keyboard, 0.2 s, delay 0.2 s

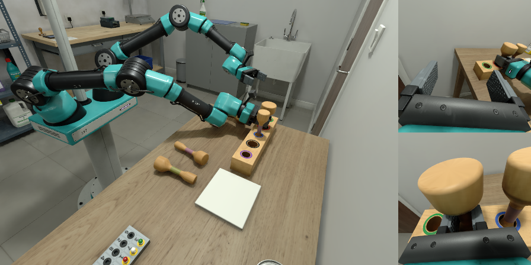R 295 438 701, 89 17 -43, -44 0 -90, 23. L 308 365 979, 62 9 -78, -78 0 -63, 94. Camera 524, 2 59 81, 100 -4 0

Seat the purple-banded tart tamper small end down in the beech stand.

R> a5 r1 w3 z20
